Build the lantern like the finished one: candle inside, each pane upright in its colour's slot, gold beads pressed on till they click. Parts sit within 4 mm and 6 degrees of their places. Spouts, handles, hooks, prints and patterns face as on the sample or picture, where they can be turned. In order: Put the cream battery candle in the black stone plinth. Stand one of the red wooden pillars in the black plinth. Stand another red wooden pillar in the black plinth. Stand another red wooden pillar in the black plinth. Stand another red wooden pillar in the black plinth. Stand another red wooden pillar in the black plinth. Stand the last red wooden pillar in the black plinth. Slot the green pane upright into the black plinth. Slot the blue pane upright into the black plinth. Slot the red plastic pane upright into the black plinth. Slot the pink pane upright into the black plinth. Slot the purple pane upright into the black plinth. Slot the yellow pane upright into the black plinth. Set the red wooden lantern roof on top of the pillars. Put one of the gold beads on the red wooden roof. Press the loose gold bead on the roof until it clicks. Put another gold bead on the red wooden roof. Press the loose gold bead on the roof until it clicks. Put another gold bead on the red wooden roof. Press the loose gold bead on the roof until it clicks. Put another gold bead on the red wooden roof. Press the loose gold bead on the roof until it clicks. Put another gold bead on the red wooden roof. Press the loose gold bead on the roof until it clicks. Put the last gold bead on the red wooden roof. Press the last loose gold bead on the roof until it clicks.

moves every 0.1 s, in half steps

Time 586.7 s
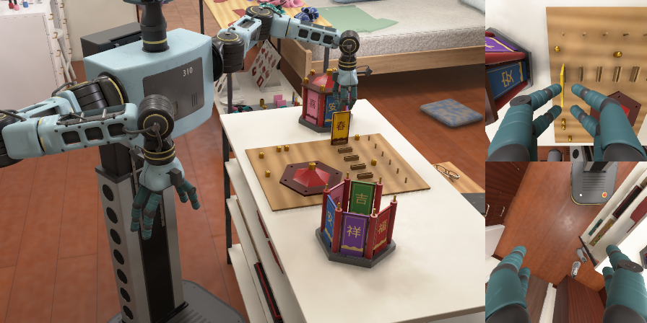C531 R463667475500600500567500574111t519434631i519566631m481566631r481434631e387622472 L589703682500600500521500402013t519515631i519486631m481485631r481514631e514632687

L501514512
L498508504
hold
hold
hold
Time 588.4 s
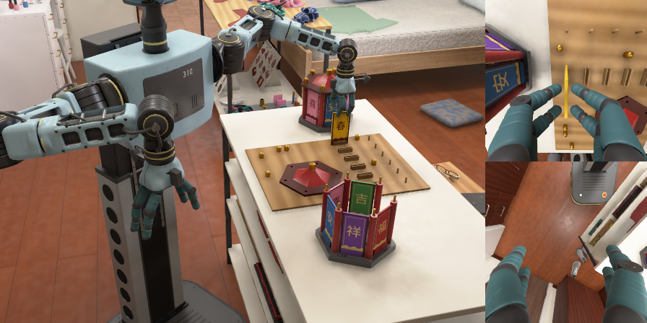C531 R463667475500600500567500574111t519434631i519566631m481566631r481434631e387623472 L588711683500600500522500402013t519515631i519486631m481485631r481514631e514633687

L498518500
hold
hold
hold
hold
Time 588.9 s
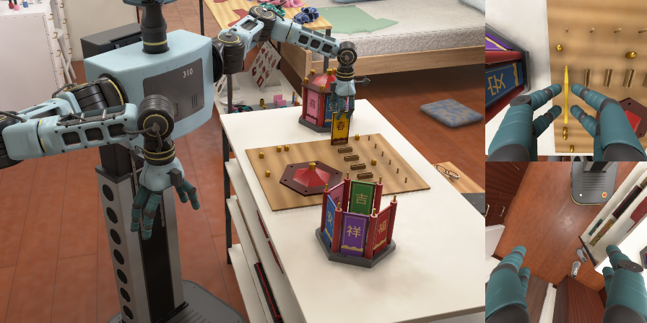C531 R463667475500600500567500574111t519434631i519566631m481566631r481434631e387623472 L588713683500600500522500402013t519515631i519486631m481485631r481514631e515633687

L498500500t500494500i500504501m500504501r500494500
hold
Lt500494499i500505500m500504500
L498500500t500494500i500506500m500506500r500494500
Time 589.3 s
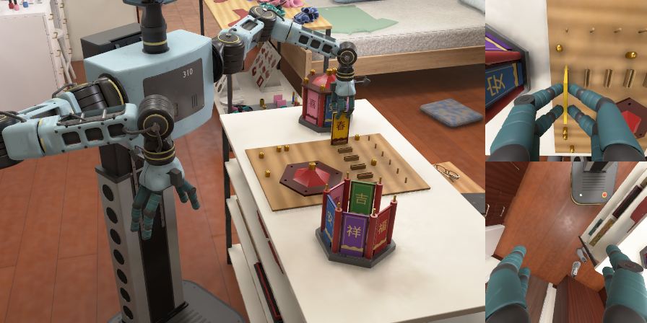C531 R463667475500600500567500574111t519434631i519566631m481566631r481434631e387623472 L588713683500600500522500402004t519509631i519490631m481489631r481509631e515633687

Lt500495500i500506500m500506500r500495500
Lt500499499i500502499m500502499r500498499
Lt500494496i500510495m500509495r500490495
Lt500489493i500519489m500517490r500482490
